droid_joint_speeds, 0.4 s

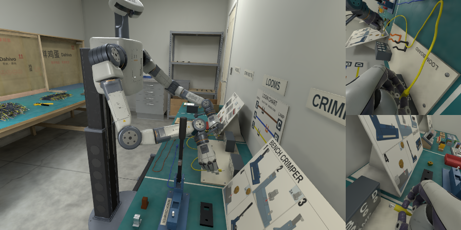R joints 18 12 -32 87 -25 -92 123, 575 -230 847, 44 2 -90, 6 -100 1, 0, tips 19 35 107, 19 56 108, 6 46 63, -10 43 55, -22 42 50. L joints 39 39 -58 78 87 -38 -94, 606 160 852, 54 -5 -84, 9 100 0, 1, tips 17 -35 107, 18 -57 108, 7 -45 63, -10 -43 56, -22 -42 51. Torso joints 813. Base. Camera 476 -953 1333, -15 94 -31, 99 17 4

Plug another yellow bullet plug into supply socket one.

[0.13, -0.05, 0.00, -0.25, 0.04, 0.09, 0.00, 1.00, 0.000, -0.008, 0.005, -0.003, 0.008, 0.008, 0.000, 0.000, 0.000, 0.000, 0.000, 0.000, 0.000, 0.000, 0.000, 0.00, -0.05, 0.01, -0.10, 0.04, 0.00, -0.09, 1.00, 0.000, 0.000, 0.000, 0.000, 0.000, 0.000, 0.000, 0.000, 0.000, 0.000, 0.000, 0.000, 0.000, 0.000, 0.000, 0.002, 0.000, 0.000, 0.000]
